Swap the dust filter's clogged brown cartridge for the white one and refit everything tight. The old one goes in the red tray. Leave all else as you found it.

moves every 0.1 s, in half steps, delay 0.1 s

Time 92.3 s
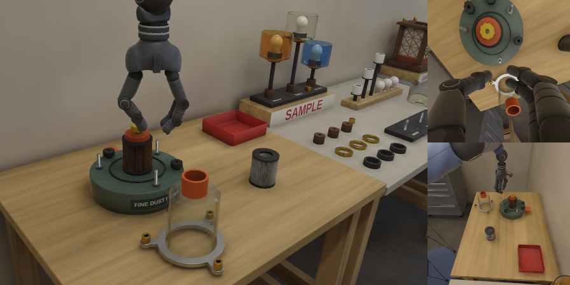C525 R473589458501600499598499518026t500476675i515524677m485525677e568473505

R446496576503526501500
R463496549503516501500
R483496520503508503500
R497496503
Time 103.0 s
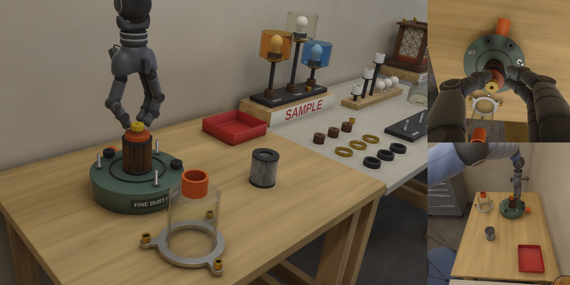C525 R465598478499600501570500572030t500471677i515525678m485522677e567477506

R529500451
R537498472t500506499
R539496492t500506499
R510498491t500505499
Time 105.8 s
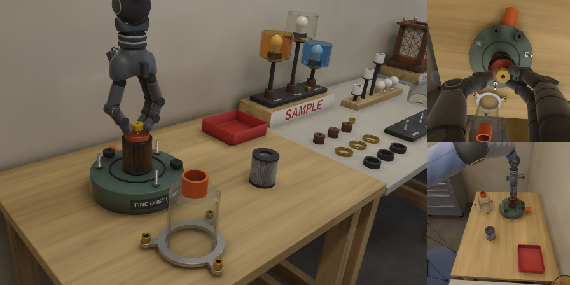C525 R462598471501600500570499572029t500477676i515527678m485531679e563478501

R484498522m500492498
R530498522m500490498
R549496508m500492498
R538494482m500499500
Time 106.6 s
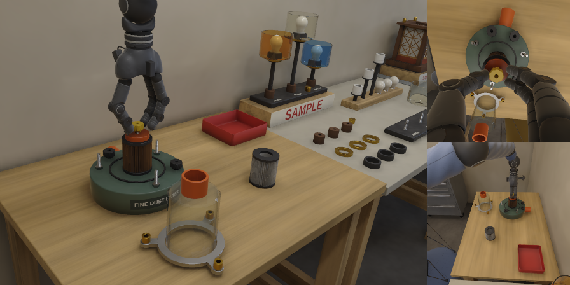C525 R468597470499600501570500572030t500471677i515525678m485524678e568476507

R510496493
R466498479t500504499e467510462
R444500488e457514449
R450500514t500501500
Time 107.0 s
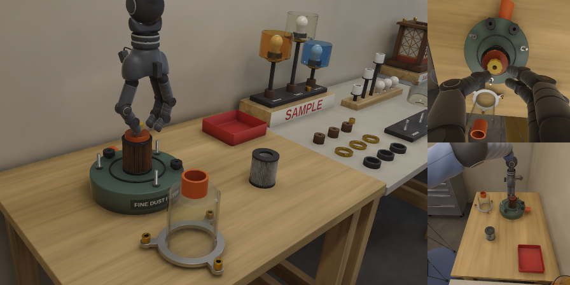C525 R467597468500600500569500572028t500475676i515527679m485525678e565477503

R457498530t500499501
R456496526t500498501
R484498522m500491498
R530498522t500499500m500490498
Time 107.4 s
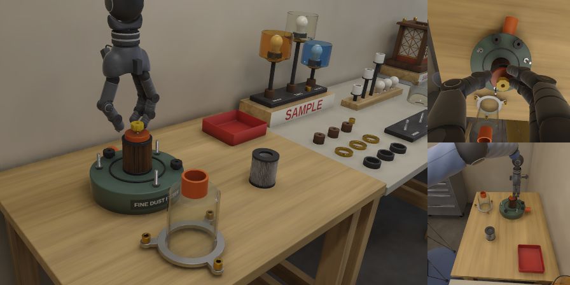C525 R458598474500600500570500572032t500474677i515525678m485532679e562479499

R549494510m500492498
R538494482m500499500
R527498464
R530500461m500502501
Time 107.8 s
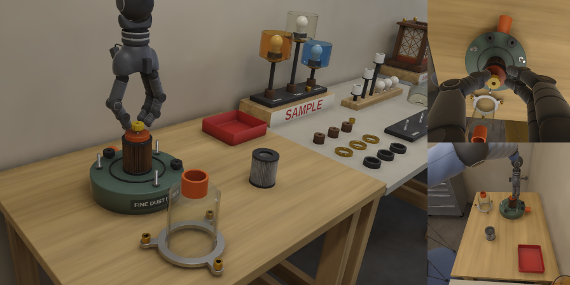C525 R465597474499600500570500572031t500470677i515525678m485523677e566477505

R535498477t500504499
R537498492t500505499
R510498493
R467498481t500504499
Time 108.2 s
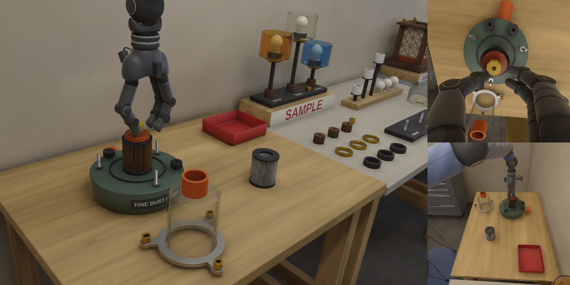C525 R472597470499600501569500572030t500473677i515525678m485525678e569476508

R444498488
R450498514t500500499
R479498521t500499500
R513500502t500498501
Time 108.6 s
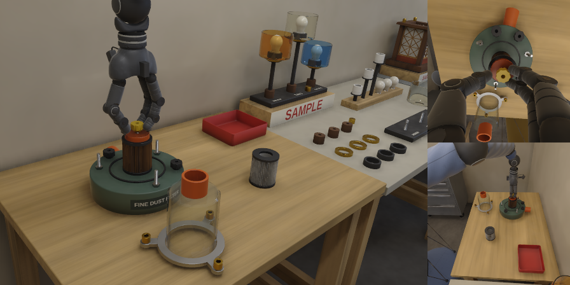C525 R462597471500600500570499572030t500475676i515526678m485530679e564478502

R522500491m500494499
R514498491
Rm500499500
Rt500502500i500499500m500498500
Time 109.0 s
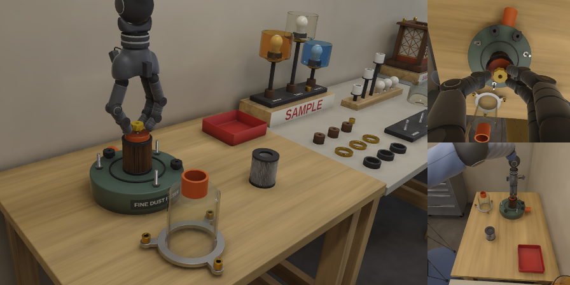C525 R465598470500600500569500572029t500473677i515525678m485525678e565478504

Rt500506500i500494500m500494500
hold
Rt500502499i500499499m500499499
Rt500504497i500496498m500498498
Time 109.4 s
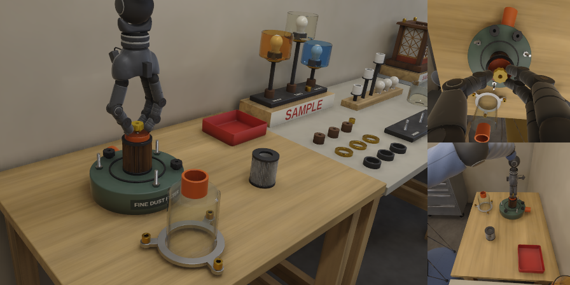C525 R465598470500600500569500572022t500477677i515523679m485520679e565478504

Rt500508496i500493497m500495497
Rt500505498i500495498m500497499
R501494497500490500500t500505498i500494498m500497499
R501492497500474500500t500506498i500493498m500496499e496492489
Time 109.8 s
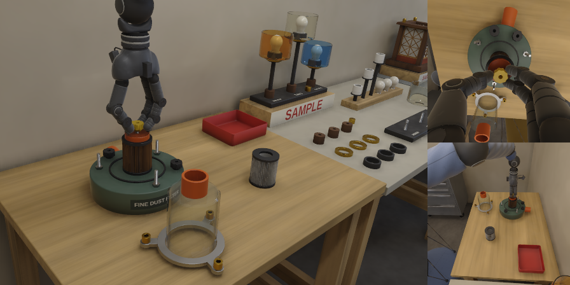C525 R465598470500600500569500573020t500479675i515523678m485519677e565477504

R501492497500464500500t500507498m500495499e498486486
R503494495500462500500t500508498i500492498e498488486
R503496497500462500500t500509497i500491497m500494498
R501498497500462500500t500511496i500490496m500493497
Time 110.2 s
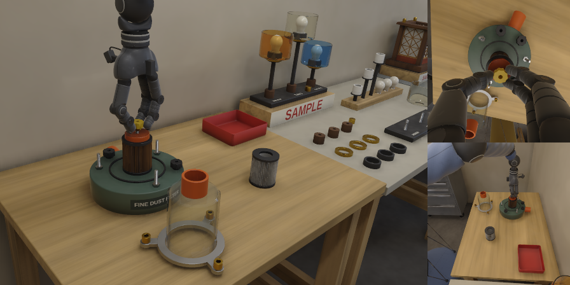C525 R465597470500600500548500588019t500479676i515523678m485519677e566473501

R501498497500472500500i500489496m500492497
R501496496500486500500t500512496i500488497
Rt500510497i500491498m500494499
Rt500508498i500492498m500495499
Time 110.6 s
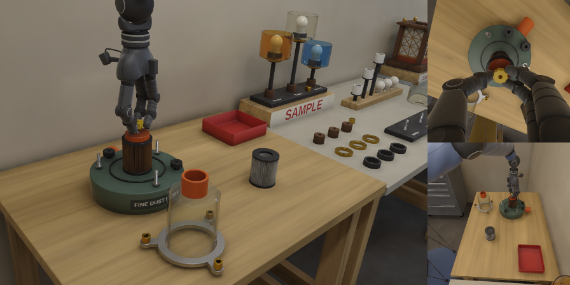C525 R465597470500600500532500595018t500479676i515522678m485518677e566472500

hold
R501492497
R501482497
R506472498500502500500
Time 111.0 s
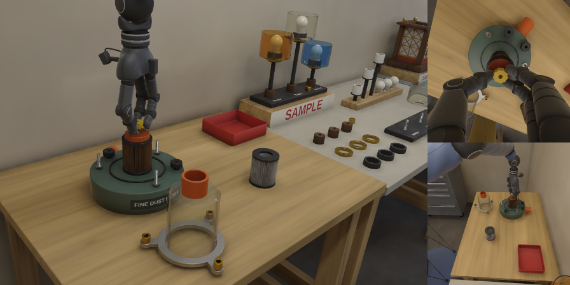C525 R465596470500600500532500595019t500479676i515522678m485519677e566471500

R511470503500504500500
R534476515500514500500
R565482532500526500500
R590488547500536500500
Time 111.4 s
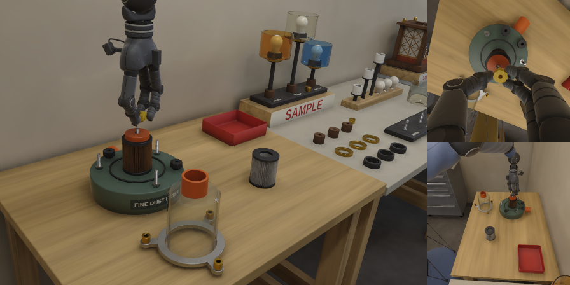C525 R470591473500600500539500592019t500479676i515522678m485519677e573468508

R601494554500540500500t500509497i500491497m500494498
R600514550499540498500t500510496i500490497m500493498e567510580
R594536546499538498500t500511495i500489496m500492497
R584556541499536498500t500512495i500488496
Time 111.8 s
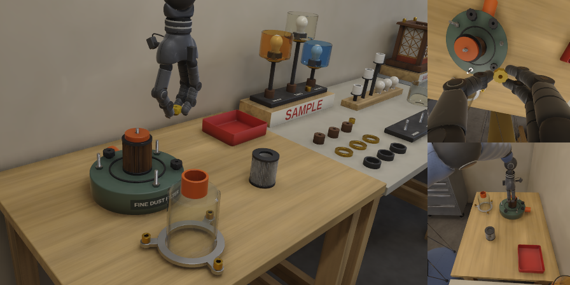C525 R491593484499600500564500577019t500479676i515522678m485518677e589469526

R577568539501532497500t500513495i500487496m500490497
R560582530501524497500
R534594516500514500500
R516608505500506500500t500508497i500491497m500494498e482566516
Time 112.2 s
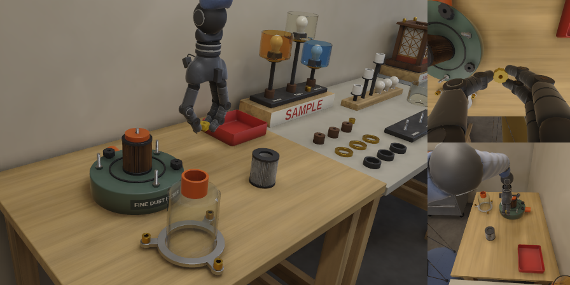C525 R506609492500600500579500561018t500480676i515522678m485518677e595481537

R504612501t500509497i500490497e470568505
R501598496t500510496m500493497e476578510
R501576497t500512496i500488496m500492497e490584520
R502548499t500513495m500491496e494562514
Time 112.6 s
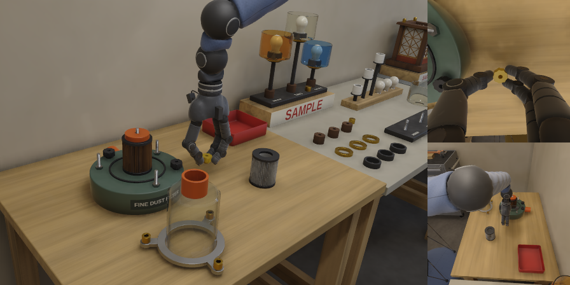C525 R507632493500600500580500560018t500479676i515522678m485518677e591496540

R502526499t500508497i500492497m500495498
R501510496t500504499i500496499m500498499
Rt500499500i500501500m500500501
Rt500498500i500501500m500501500
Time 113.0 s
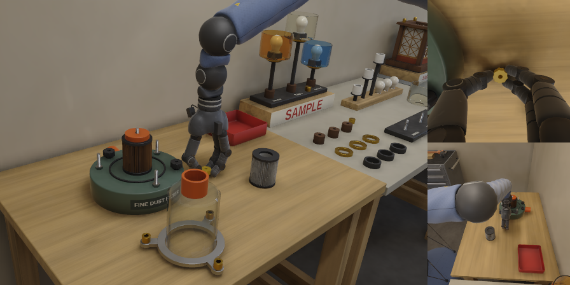C525 R507638493500600500580500560019t500479676i515522678m485518677e590500540

Rt500497500i500503500m500503500
R502498499t500497500i500504500m500504500
Rt500496500i500504500m500504500
Ri500504500
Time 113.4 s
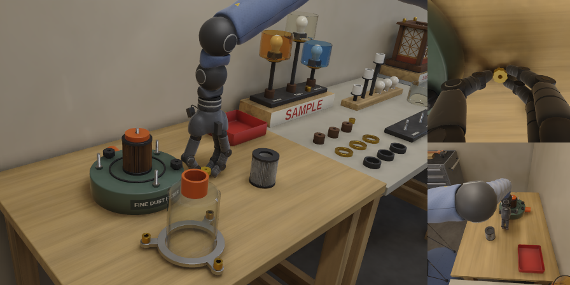C525 R507638493500600500580500560025t500476676i515525678m485522678e590500540

Rt500497500i500503500
Ri500503500
hold
hold
R501492497
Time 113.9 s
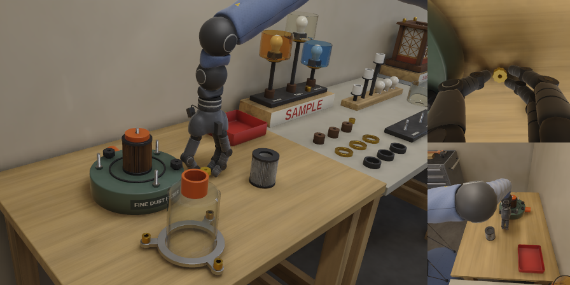C525 R507638493500600500580500560031t500472676i515529678m485523677e590500540

R501466497
R501440497t500495500i500503500m500507500
R501434497t500487500i500512500m500516500
R501436496t500479500i500519500m500523500
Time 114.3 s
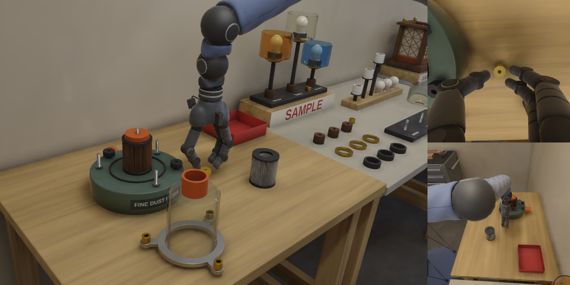C525 R507628493499600500580500560041t500467676i515533678m485530678e593495541

R499416496t500481500i500518500m500521500e513454494
R492392496e515440489
R476386484e499444477
R456396472e478452463
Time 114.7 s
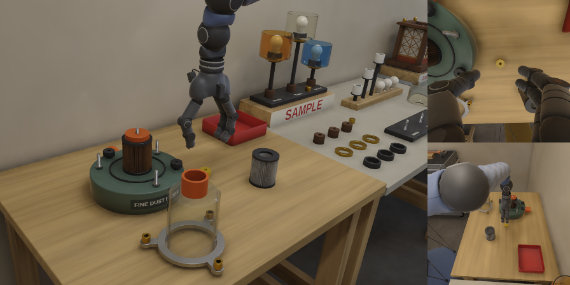C525 R505608492499600500580501560078t500449676i515550678m485550678e596483538

R431412461e454460445
R415428451e437470432
R403452444e424486423
R398472442e417500417
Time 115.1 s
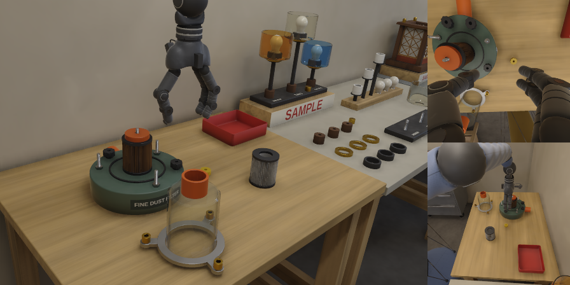C525 R487592482500600500580500560079t500449676i515550678m485550678e583475524

R399490444
R405502446
R431510461
R461514477
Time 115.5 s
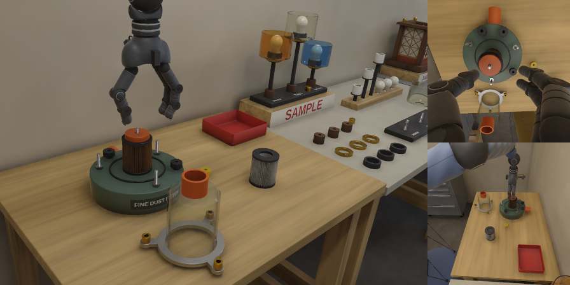C525 R467592472501600500580499560079t500448676i515550678m485550678e568478507

R484508490
hold
hold
hold
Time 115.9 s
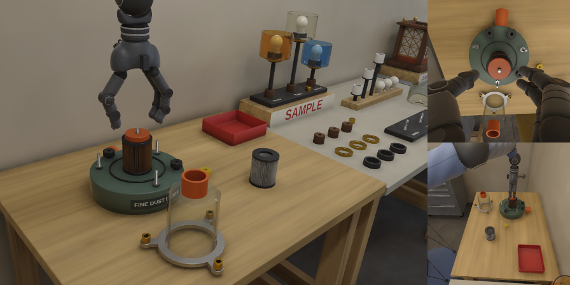C525 R465594471500600500580500560079t500448676i515550678m485550678e566479506

hold
hold
R503518497
R504538499
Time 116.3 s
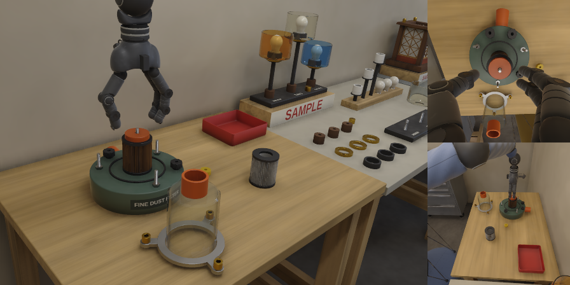C525 R465595470500600500580500560079t500448676i515550678m485550678e566480506

R502554499
R501558497
R503548497
R501528497
